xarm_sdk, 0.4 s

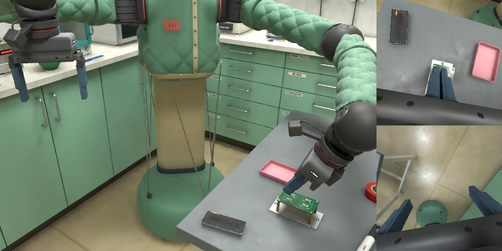R 853 -331 268, 0 0 -100, 0 -100 0, 110. L 968 161 73, -34 -36 -87, -76 65 3, 2. Camera 1519 -115 518, -89 9 -45, 10 99 -1
right.set_servo_cartesian([852.6, -331.1, 267.6, 180.0, 0.1, 0.0])
right.set_gripper_position(850)
left.set_servo_cartesian([968.2, 161.4, 73.0, 177.9, -29.8, -129.5])
left.set_gripper_position(15)

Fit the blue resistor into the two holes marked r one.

right.set_servo_cartesian([852.6, -331.1, 267.6, 179.9, 0.1, 0.0])
left.set_servo_cartesian([967.9, 161.5, 70.7, 177.8, -29.8, -129.5])
left.set_gripper_position(23)
